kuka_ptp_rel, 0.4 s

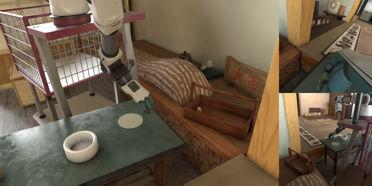R joints 17 84 13 133 -10 -71 -4, 633 -29 534, 2 28 -96, 100 -7 0, 19, tips 16 30 124, 21 64 125, 4 63 126, -12 58 121. Camera 1154 -533 1002, -65 59 -48, 69 72 -6

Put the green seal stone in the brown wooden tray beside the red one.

PTP_REL {A1 -8.43, A2 -1.42, A3 6.19, A4 -6.23, A5 6.93, A6 7.62, A7 -3.07}
GRIP(4.1)
